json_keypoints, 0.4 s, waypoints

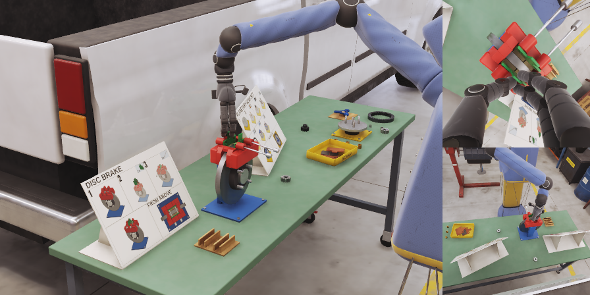R 864 -22 298, -14 13 -98, -67 72 19, 0, tips 0 -11 175, 15 11 178, -15 4 176. Base. Camera -343 1772 1125, 52 -76 -38, -82 -57 0
{"arm": {"points": [880.8, -37.3, 415.8, 870.2, -28.9, 296.1, 856.8, -14.6, 300.0], "thumb": [0.0, -10.8, 175.4], "index": [15.2, 11.3, 178.1], "middle": [-15.2, 4.0, 176.0]}, "base": [0.0, 0.0, 0.000]}

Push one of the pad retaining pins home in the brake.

{"arm": {"points": [867.6, -36.6, 445.8, 867.7, -40.2, 323.2, 834.9, -2.2, 332.6], "thumb": [0.0, -27.3, 176.7], "index": [15.2, 26.4, 177.9], "middle": [-15.2, 24.5, 178.2]}, "base": [0.0, -0.1, 0.000]}
